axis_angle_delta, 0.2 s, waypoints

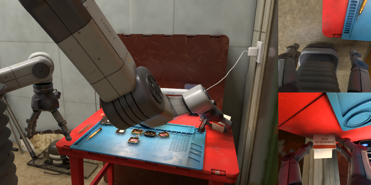R 731 -609 26, 67 -36 -64, 47 88 -1, 56, tips 0 -39 146, 12 36 147, -12 33 146. L 411 -51 60, -1 0 -100, 0 -100 0, 126, tips 0 75 145, 12 -74 147, -12 -74 147. Camera -197 -550 419, 92 27 -28, 28 -96 0

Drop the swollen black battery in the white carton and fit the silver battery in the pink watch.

right position: 0.0 0.0 0.1; gripper: 6.2; thumb: 0.0 -0.3 0.0; index: 0.0 0.4 0.0; middle: 0.0 0.4 0.0
left position: 0.0 0.0 0.0
